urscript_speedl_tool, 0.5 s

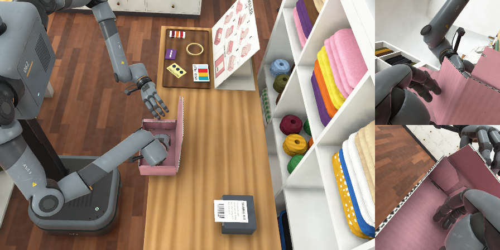R -49 1151 624, 15 99 2, -1 -2 100, 57, tips 16 10 123, 27 84 124, 6 83 124, -16 83 121. L -56 1085 770, 63 52 -57, 1 73 68, 67, tips 17 -5 123, 27 -89 124, 6 -89 124, -16 -88 121. Base. Camera 1991, 4 83 55, 100 -5 0

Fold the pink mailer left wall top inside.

speedl(in_tool([0.000, 0.000, 0.000, 0.00, 0.00, 0.00]), a=5) # right
rq_move(109) # right
set_thumb([0.000, 0.000, 0.000]) # right
set_index([0.000, 0.000, 0.000]) # right
set_middle([0.000, 0.000, 0.000]) # right
set_ring([0.000, 0.000, 0.000]) # right
speedl(in_tool([0.023, -0.007, 0.069, -0.50, 0.30, 0.33]), a=5) # left
rq_move(182) # left
set_thumb([0.003, -0.059, -0.006]) # left
set_index([-0.003, 0.040, -0.001]) # left
set_middle([0.000, 0.018, -0.001]) # left
set_ring([0.000, 0.014, 0.000]) # left
set_base([0.000, 0.000, 0.000])
